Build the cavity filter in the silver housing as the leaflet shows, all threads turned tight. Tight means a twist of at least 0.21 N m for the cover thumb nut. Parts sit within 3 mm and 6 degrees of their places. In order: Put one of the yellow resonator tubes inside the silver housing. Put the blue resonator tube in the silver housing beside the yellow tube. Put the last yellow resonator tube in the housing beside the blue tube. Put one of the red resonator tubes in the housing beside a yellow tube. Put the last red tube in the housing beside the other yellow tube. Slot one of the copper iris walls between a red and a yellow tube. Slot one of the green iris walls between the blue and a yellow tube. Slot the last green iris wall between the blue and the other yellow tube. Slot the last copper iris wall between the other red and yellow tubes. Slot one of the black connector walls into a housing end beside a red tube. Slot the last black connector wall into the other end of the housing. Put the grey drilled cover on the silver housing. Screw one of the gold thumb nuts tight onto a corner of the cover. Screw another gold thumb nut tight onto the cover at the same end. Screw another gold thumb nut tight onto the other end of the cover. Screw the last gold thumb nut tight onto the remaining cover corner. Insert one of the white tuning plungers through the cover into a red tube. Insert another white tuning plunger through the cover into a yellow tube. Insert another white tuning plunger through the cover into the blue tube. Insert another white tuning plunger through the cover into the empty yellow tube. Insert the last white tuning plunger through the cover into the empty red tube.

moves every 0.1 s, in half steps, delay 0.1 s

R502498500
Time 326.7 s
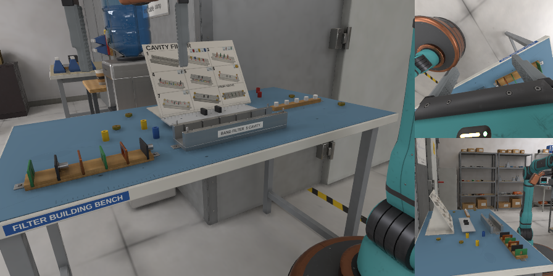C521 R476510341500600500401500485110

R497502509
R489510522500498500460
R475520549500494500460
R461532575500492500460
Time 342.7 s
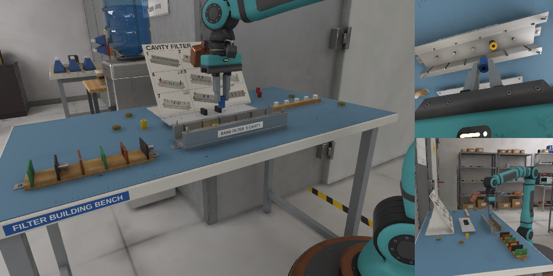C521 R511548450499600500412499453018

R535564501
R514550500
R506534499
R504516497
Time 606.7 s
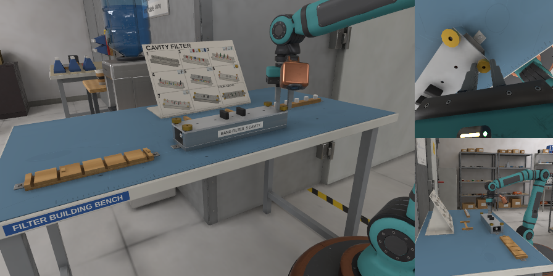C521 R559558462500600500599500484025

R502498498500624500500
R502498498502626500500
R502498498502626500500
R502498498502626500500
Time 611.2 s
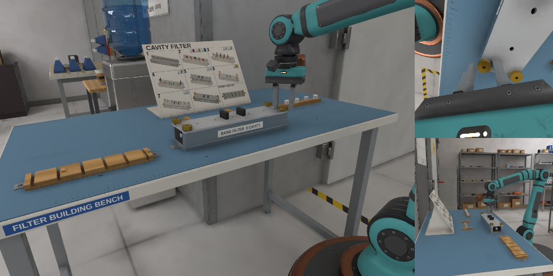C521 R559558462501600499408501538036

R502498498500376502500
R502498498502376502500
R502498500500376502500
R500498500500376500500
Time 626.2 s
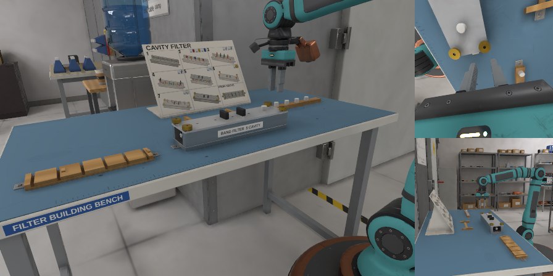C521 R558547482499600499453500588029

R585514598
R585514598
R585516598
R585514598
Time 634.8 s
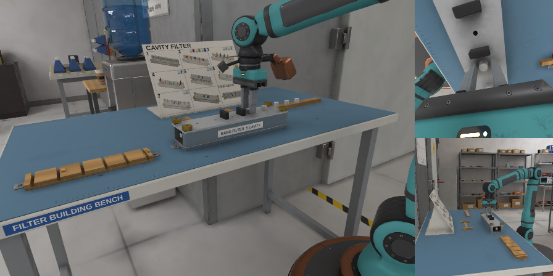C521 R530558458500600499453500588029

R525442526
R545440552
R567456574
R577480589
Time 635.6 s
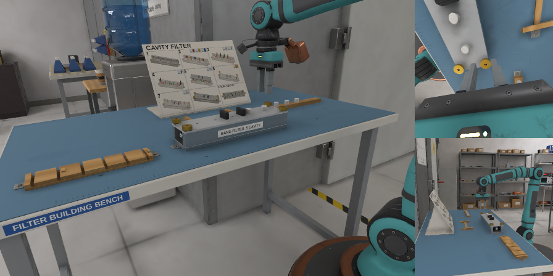C521 R548548479499600499453501588029

R585514600
R585514600
R585514598
R585514598
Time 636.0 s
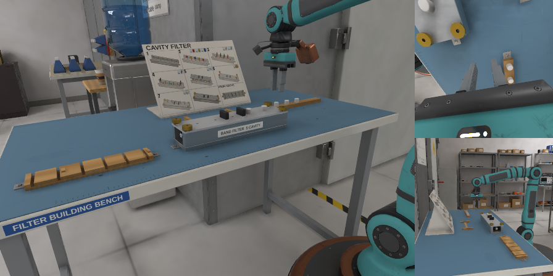C521 R563550497499600499453501588029

R585514598
R585514598
R582514594
R574518585
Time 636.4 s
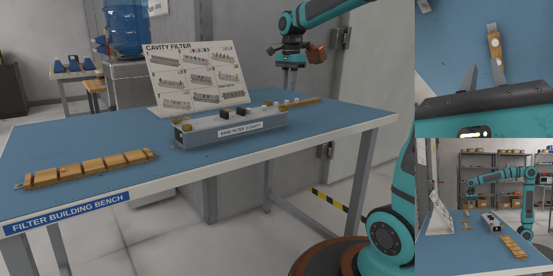C521 R578553515499600499453501588029

R562524571
R545528552
R527528528
R512522510
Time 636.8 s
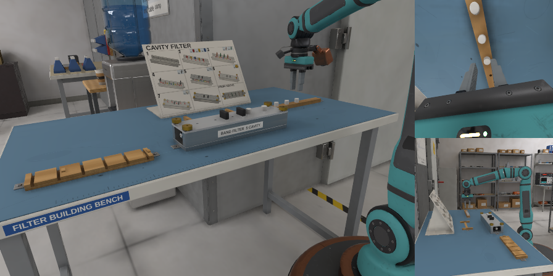C521 R590557528499600499453501588029

R502514502
hold
hold
hold
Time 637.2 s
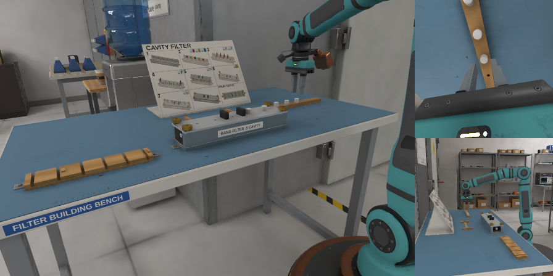C521 R591561530500600499453500588029

R502508498502498500500
R502520498
R500532498
R500534498
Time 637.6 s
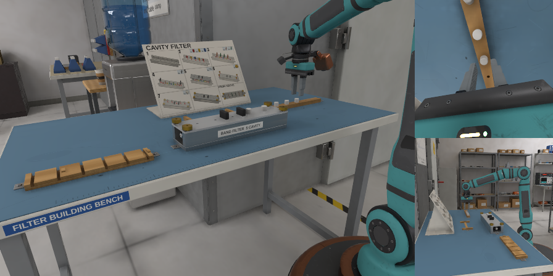C521 R591563530500600500452500588029

R500528498
R502518498
R500508498
hold
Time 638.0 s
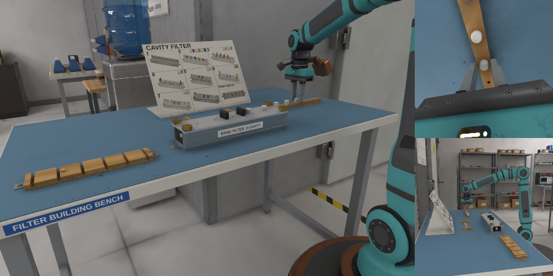C521 R591568530500600500452500588029

hold
R502498500500500500471
hold
hold
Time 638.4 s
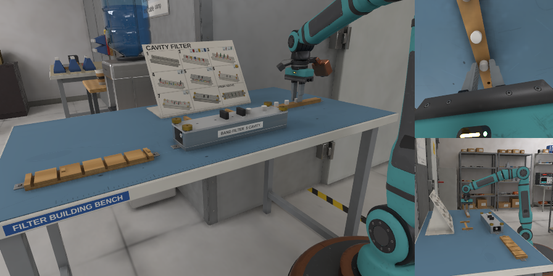C521 R591568530500600500452500588016

R500498498
R500494498
R500480498
R500458498
R497424494
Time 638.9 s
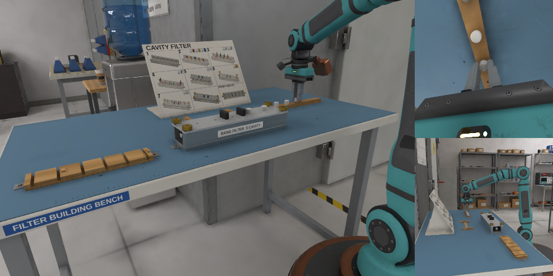C521 R591567530500600500452500588016

R490400485
R468400463
R443422436
R422450415
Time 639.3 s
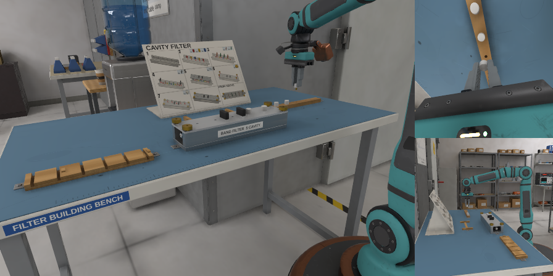C521 R588551526500600500452500588016

R412472405
R409484401
R409488399
R409488399
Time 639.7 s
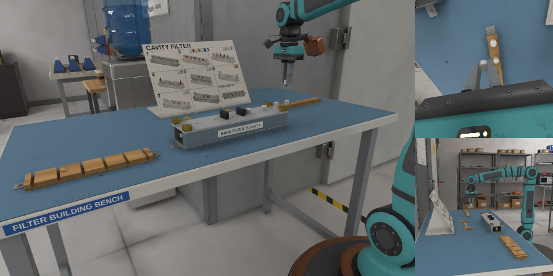C521 R572545510501600501452500588016

R409490399
R409490399
R409490399
R409488399
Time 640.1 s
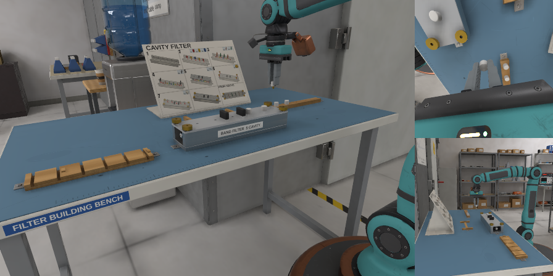C521 R555544492501600501452500588016

R409488399
R409488399
R409490399
R407490399
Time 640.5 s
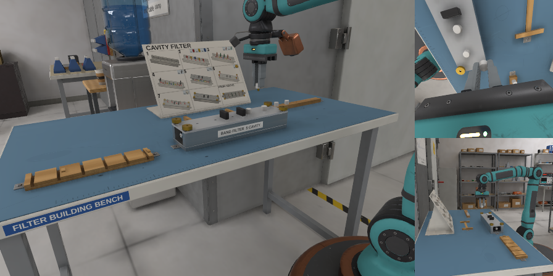C521 R539542474501600501452500588016

R409492399
R414508404
R424528415
R446552442
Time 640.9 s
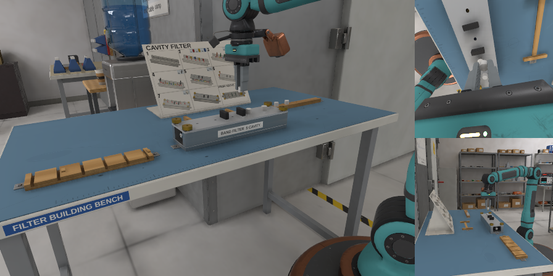C521 R523542456501600501452500588016

R471564468
R490558487
R499542494
R502522498
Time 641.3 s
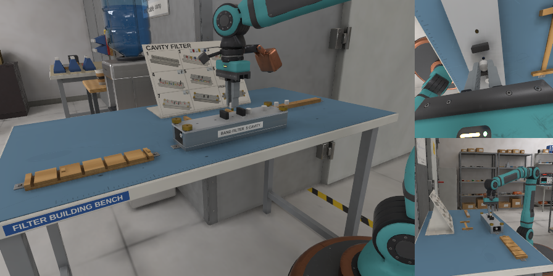C521 R517552451500600500452500588016

hold
hold
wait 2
R502502498
R502506498
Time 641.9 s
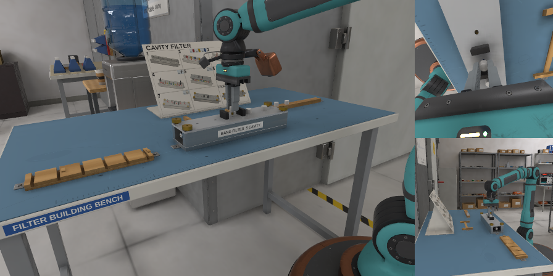C521 R517554451500600500452500588016

R502510498
R502510500
R502510500
R502508500
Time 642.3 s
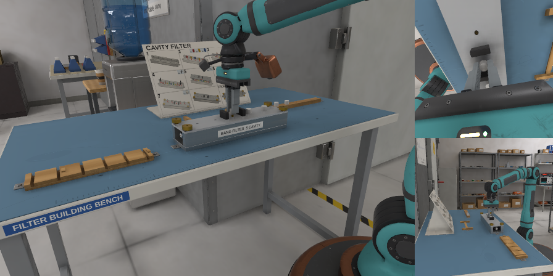C521 R517556451500600500452500588016

R502508498
R502508498
R502506498
hold
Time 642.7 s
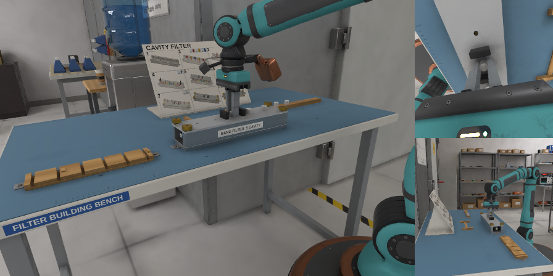C521 R517558451500600500452500588016

hold
R502500498500500500513
hold
hold
hold
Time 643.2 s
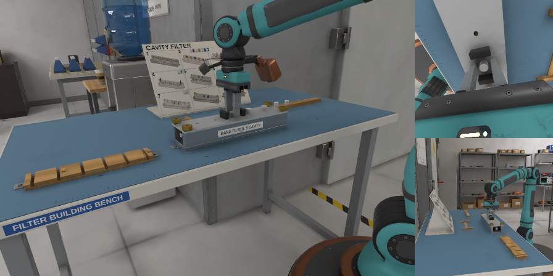C521 R517559451500600500452500588029

R502488500
R502472500
R507444503
R511414508
R524400524
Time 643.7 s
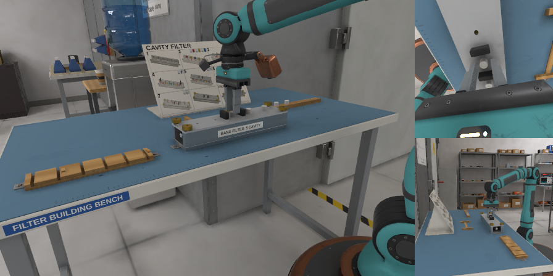C521 R517554451500600500452500588029

R542400546
R562422569
R574448585
R582476594
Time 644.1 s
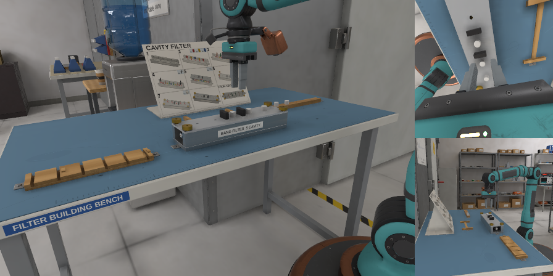C521 R524538458500600500452500588029

R585496598
R587512598
R587522598
R587530598
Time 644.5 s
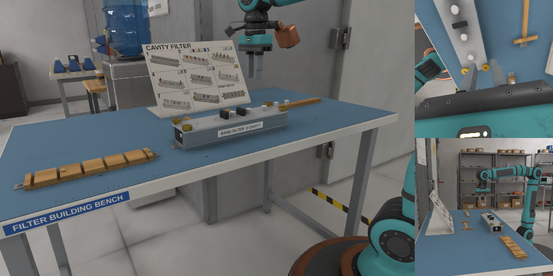C521 R538535476500600499452500588029

R585534598
R584536596
R584538596
R584538596
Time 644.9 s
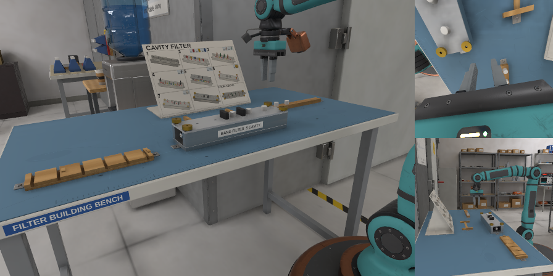C521 R553541493499600499452500588029

R584538596
R582540594
R579544589
R567548576502502498500
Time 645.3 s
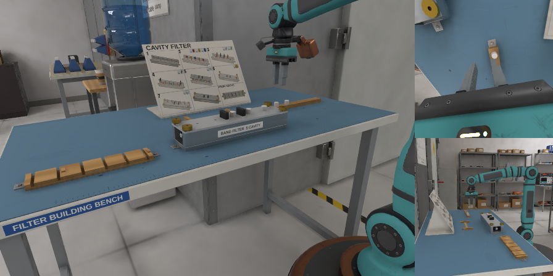C521 R568548511499600499452500588029

R552552559
R534548537
R519540519
R507526507
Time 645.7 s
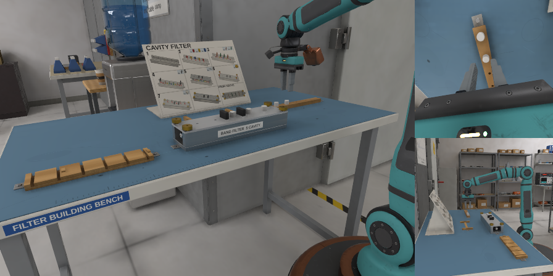C521 R578557522500600499453500588029

R502512500
hold
R500500498
hold
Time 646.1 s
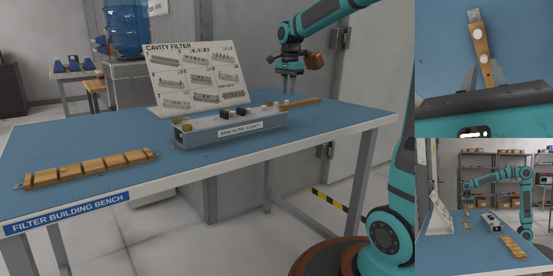C521 R579561523500600500453500588029

hold
hold
R502508498
R500520498
R500532498
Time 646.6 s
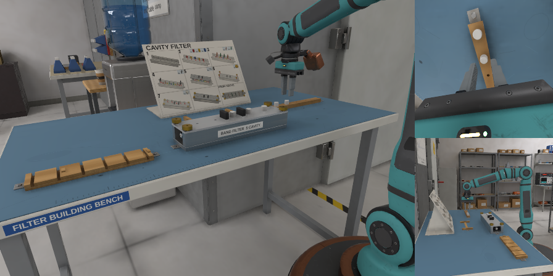C521 R579561523500600500453500588029

R500534498
R502528500
R502518500
hold
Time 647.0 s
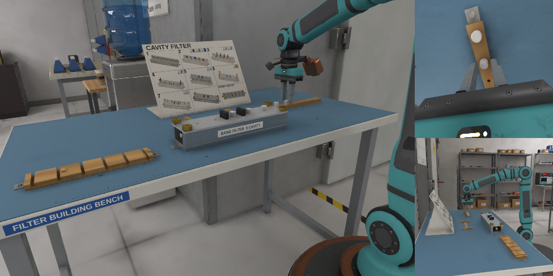C521 R579567523501600500453500588029

R500502498
hold
R500498498500500500471
hold
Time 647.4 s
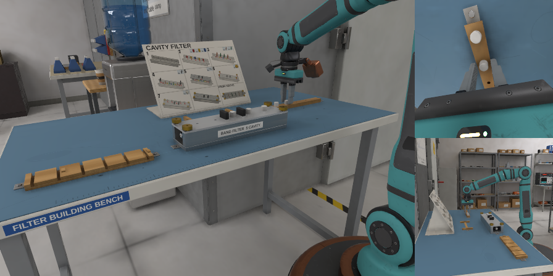C521 R579568523501600500453500588029

hold
R502498498
R502488498
R502472498
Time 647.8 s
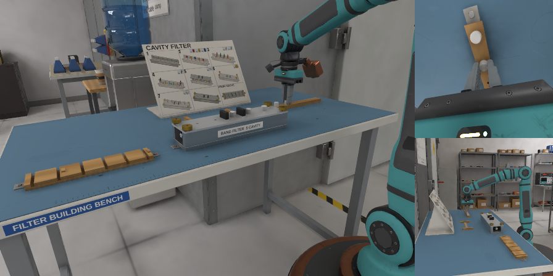C521 R579568523501600500453500588016

R495444493
R487416484
R468408465
R445424438
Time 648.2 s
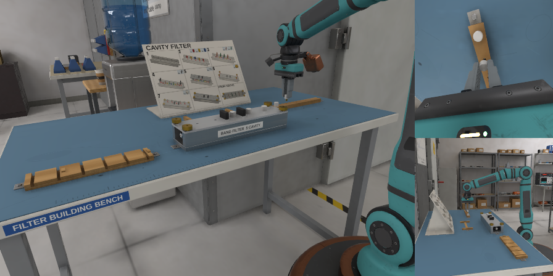C521 R578560523501600500453500588016

R424450417
R414470406
R411480403
R411484401
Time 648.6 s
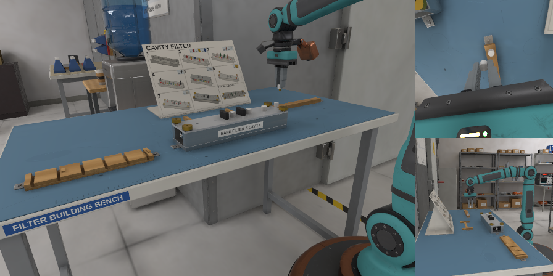C521 R566549510501600500453500588016

R409484401
R409484401
R409484401
R409484401
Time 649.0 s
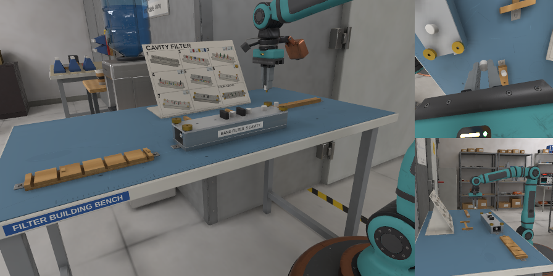C521 R550547492501600501453500588016

R411484401
R411484401
R409484401
R409484401
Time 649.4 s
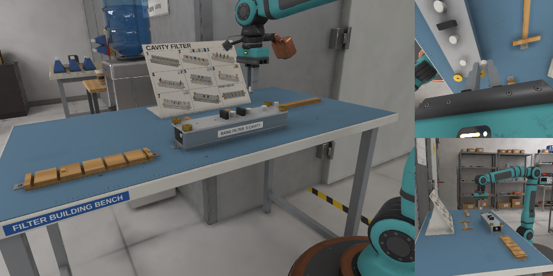C521 R533544475501600501453500588016

R409486401
R409486401
R412496405
R419514412
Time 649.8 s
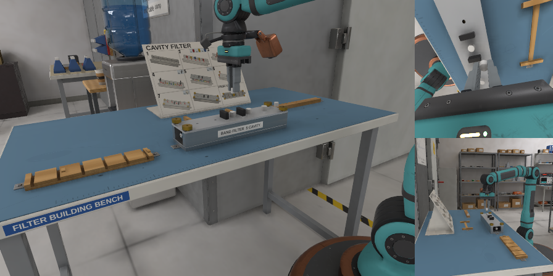C521 R517542457501600501453500588016

R436538429
R462558455
R483562480
R497550494
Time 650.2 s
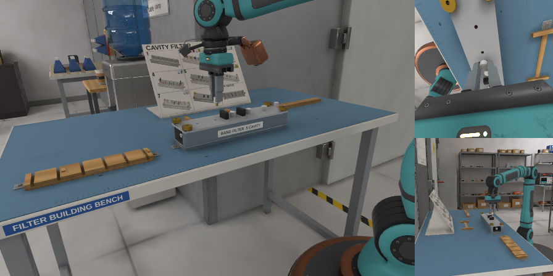C521 R505547444501600500453500588016

R500530498500500502500
R502512498
hold
hold
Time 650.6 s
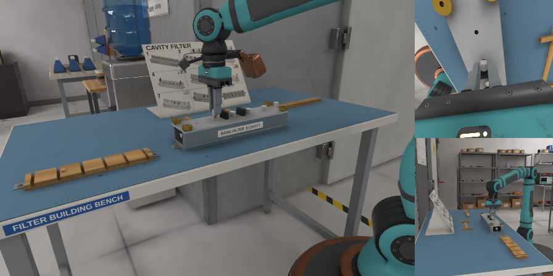C521 R504554444500600500453500588016

hold
R502500500
R502504500
R502508500
R502508498
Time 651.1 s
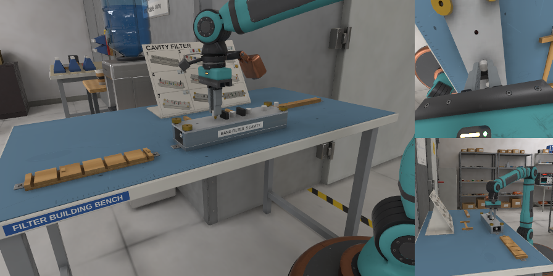C521 R504555444500600500453500588016

R502510498
R502510498
R502510500
R502510500
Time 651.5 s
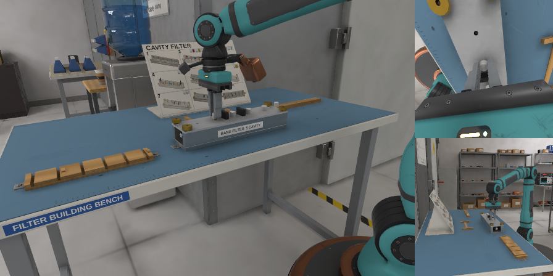C521 R504557444500600500453500588016

hold
R502504498
hold
hold
R502498498
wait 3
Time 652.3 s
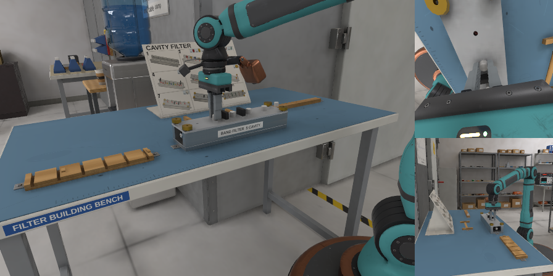C521 R504558444500600500453500588016

R502498500500500500513
hold
hold
hold
R502490498
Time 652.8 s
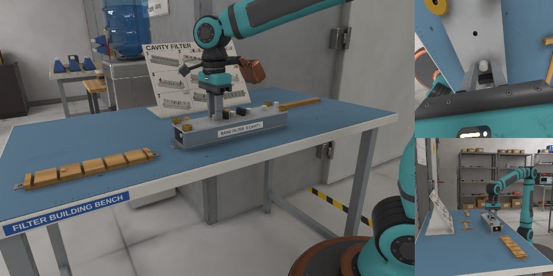C521 R504558444500600500453500588029

R504476497
R506454501
R511424508
R522402523
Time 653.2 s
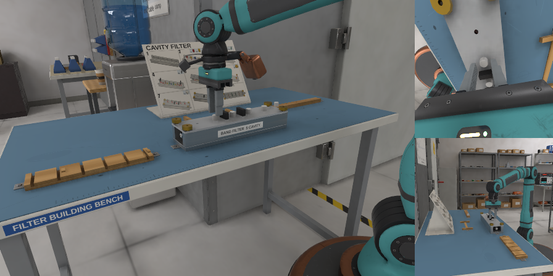C521 R504553444500600500453500588029

R539400542
R559418563
R572446582
R582474592
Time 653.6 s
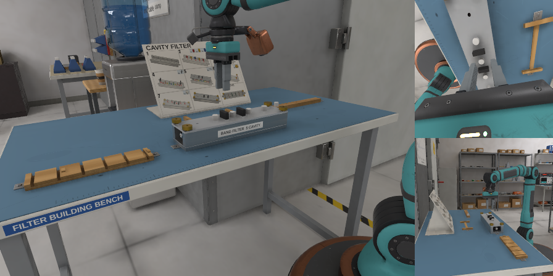C521 R512537452500600500453500588029

R587496598
R587512598
R587522598
R586530596
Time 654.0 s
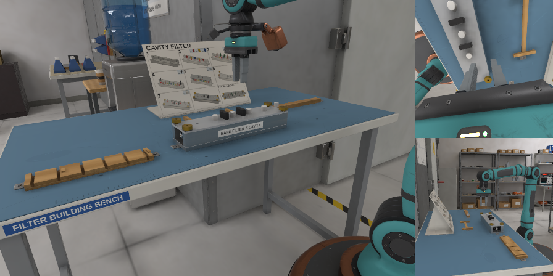C521 R526537470500600499453500588029

R584536596
R584538596
R584540594
R584540594
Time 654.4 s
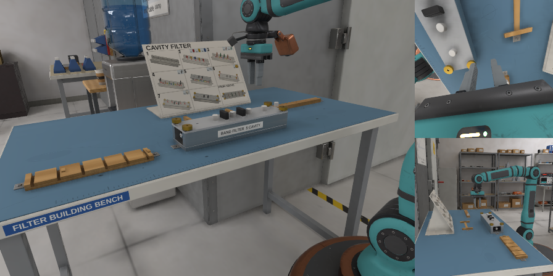C521 R541543487500600499453501588029

R584540594
R582540594
R579540591
R572540582
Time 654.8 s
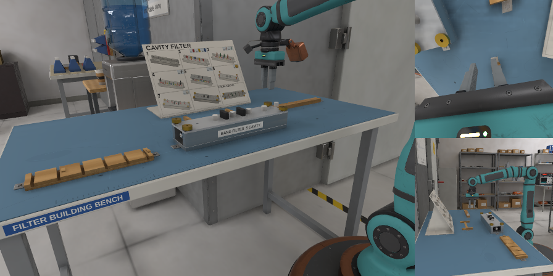C521 R556550504500600499453500588029

R559542567
R544540548
R527536528
R512526510
